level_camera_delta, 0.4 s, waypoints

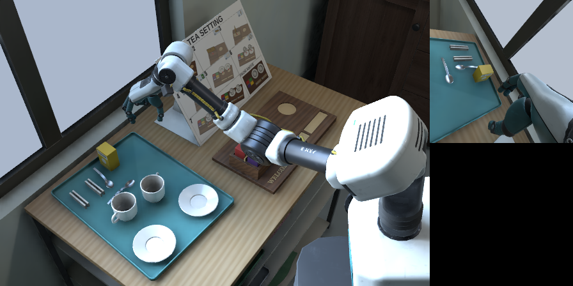R -211 923 981, 1 100 -2, -100 1 2, 61, tips 15 9 124, 24 85 126, 6 85 126, -10 41 66, -21 39 59. Base. Camera 1061, -1 72 69, 100 1 0

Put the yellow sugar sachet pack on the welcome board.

R398507454503569501501t500500500i500500500m500500500r500500500l500500500 B500500500
